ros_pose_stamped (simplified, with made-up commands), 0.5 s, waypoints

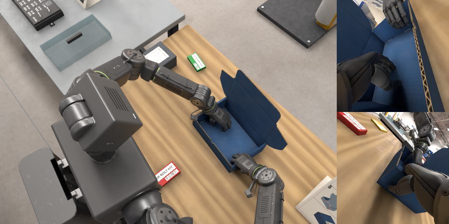R 449 -127 830, 0 14 -99, -6 99 14, 9, tips 13 39 103, 18 60 105, 3 61 104, -10 61 101, -24 63 92. L 491 62 815, 1 -1 -100, -53 85 -1, 31, tips 12 -19 104, 17 -63 105, 3 -62 105, -10 -63 102, -23 -64 92. Base. Camera 84 -303 2034, 19 40 -90, 86 -51 -4
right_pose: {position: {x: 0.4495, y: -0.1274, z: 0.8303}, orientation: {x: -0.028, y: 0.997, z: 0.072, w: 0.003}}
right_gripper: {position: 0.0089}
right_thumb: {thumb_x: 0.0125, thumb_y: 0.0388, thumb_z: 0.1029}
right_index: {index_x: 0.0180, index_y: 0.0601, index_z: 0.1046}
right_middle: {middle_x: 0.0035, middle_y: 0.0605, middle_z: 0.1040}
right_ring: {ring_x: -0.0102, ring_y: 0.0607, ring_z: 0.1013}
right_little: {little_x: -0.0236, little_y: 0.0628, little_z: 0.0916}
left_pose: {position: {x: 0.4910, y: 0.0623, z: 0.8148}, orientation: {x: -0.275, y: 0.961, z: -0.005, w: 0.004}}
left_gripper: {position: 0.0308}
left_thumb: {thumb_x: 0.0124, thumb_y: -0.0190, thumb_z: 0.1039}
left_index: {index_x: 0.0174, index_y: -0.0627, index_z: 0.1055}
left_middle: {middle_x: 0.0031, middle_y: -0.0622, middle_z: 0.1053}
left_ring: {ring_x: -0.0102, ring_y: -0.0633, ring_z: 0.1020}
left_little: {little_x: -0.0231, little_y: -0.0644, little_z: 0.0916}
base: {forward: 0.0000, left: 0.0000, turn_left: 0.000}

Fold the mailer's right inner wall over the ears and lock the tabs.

right_pose: {position: {x: 0.4478, y: -0.1264, z: 0.8081}, orientation: {x: -0.021, y: 0.997, z: 0.077, w: -0.004}}
right_gripper: {position: 0.0010}
right_thumb: {thumb_x: 0.0155, thumb_y: 0.0578, thumb_z: 0.0929}
right_index: {index_x: 0.0170, index_y: 0.0511, index_z: 0.1026}
right_middle: {middle_x: 0.0035, middle_y: 0.0575, middle_z: 0.1030}
right_ring: {ring_x: -0.0100, ring_y: 0.0581, ring_z: 0.1009}
right_little: {little_x: -0.0233, little_y: 0.0615, little_z: 0.0915}
left_pose: {position: {x: 0.4876, y: 0.0651, z: 0.7993}, orientation: {x: -0.276, y: 0.961, z: -0.002, w: -0.001}}
left_gripper: {position: 0.0459}
left_thumb: {thumb_x: 0.0141, thumb_y: -0.0059, thumb_z: 0.1049}
left_index: {index_x: 0.0178, index_y: -0.0655, index_z: 0.1054}
left_middle: {middle_x: 0.0030, middle_y: -0.0632, middle_z: 0.1063}
left_ring: {ring_x: -0.0102, ring_y: -0.0636, ring_z: 0.1022}
left_little: {little_x: -0.0229, little_y: -0.0651, little_z: 0.0916}
base: {forward: -0.0001, left: 0.0001, turn_left: 0.000}
